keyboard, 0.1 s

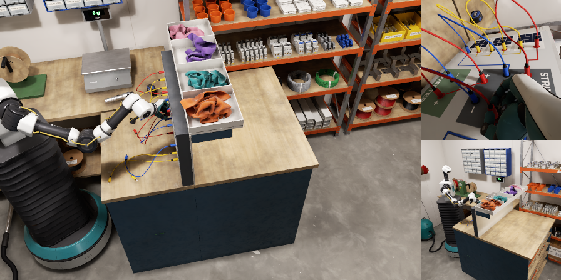R -260 1433 1501, 63 77 10, -15 0 99, 3, tips 19 35 105, 18 59 108, 6 46 62, -10 43 56, -21 41 49. Base. Camera 1691, -2 73 68, 100 3 0

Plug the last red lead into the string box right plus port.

> a1 i1 q1 l5 z7 thumb 0 -3 0 index 0 4 0 middle 0 -1 4 ring 0 -1 4 little 0 -1 4
